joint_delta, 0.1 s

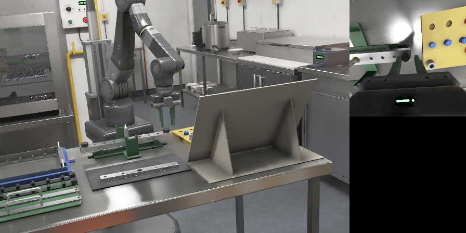R joints -13 31 99 0 50 23, 485 34 83, 0 0 -100, 17 98 0, 36. Torso joints 470. Base. Camera 1858 -686 524, -85 47 -26, 50 86 -8

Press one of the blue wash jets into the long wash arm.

R489496497500508445500 B500500500
